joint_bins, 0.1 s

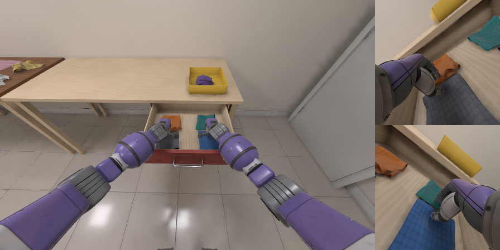R joints 59 14 -38 64 -3 -41 42, 657 -122 703, 24 0 -97, 97 0 24, 30, tips 15 24 124, 21 69 126, 4 69 126, -13 70 122. L joints 64 18 -51 64 -1 -41 54, 656 117 702, 24 0 -97, -97 0 -24, 30, tips 15 -24 125, 21 -69 126, 4 -69 125, -13 -70 121. Torso joints 412. Base. Head 0 48. Camera 172 0 1291, 67 0 -74, 0 -100 0

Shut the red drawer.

128 130 129 137 131 120 126 95 128 128 128 128 128 128 128 128 128 128 128 128 128 131 129 138 131 121 126 96 128 128 128 128 128 128 128 128 128 128 128 128 128 128 128 128 128 128
